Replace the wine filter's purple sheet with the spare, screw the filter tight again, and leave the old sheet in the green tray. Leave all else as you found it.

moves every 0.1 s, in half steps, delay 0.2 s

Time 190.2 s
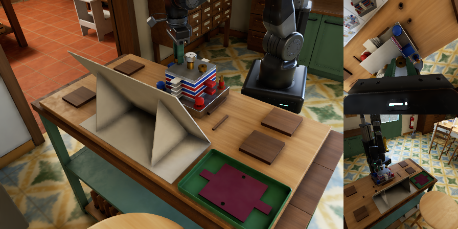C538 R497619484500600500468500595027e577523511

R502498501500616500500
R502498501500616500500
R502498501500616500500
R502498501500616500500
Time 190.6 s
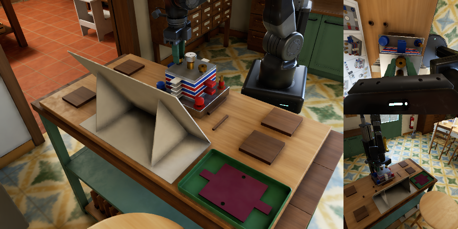C538 R497619484500600500559500581027e577523511

R502498501500590500500
R502498501500544500500
hold
hold
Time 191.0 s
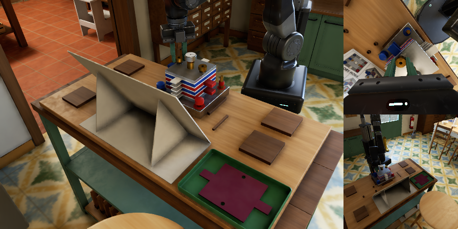C538 R497619484500600500599500515027e577523511

R502498501500500500512
hold
hold
hold
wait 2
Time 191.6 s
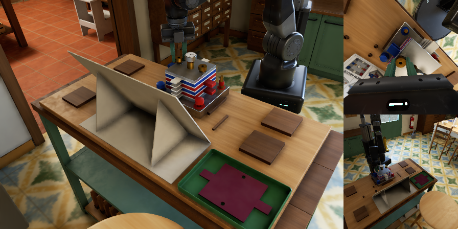C538 R497619484500600500600500510031e577523511

R502496501500492500500
R502490501500452500500
R502480501500410500500
R503468499500388500500
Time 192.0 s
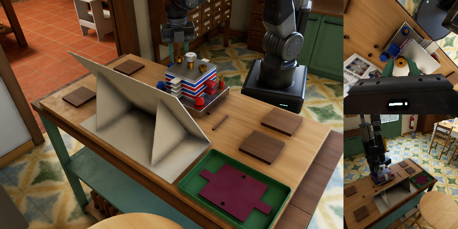C538 R497619484500600500599500512039e577523511

R503460499500384500500
R502458501500384500500
R502464501500384500500
R502476501500384500500
